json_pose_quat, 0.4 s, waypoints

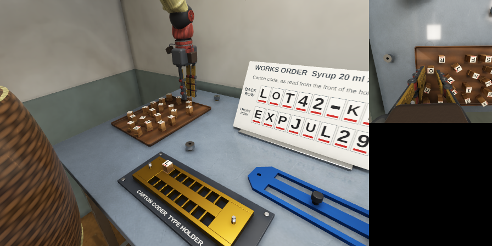R 703 -187 75, -1 0 -100, -93 38 1, 30. Base. Camera -24 -451 370, 81 33 -49, 32 -94 -9
{"arm": {"position": [0.703, -0.187, 0.075], "rotation": [0.003, 0.557, -0.831, -0.003], "gripper": 0.030}, "base": [0.000, 0.000, 0.000]}

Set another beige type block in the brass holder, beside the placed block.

{"arm": {"position": [0.703, -0.188, 0.052], "rotation": [0.000, 0.531, -0.847, -0.001]}}
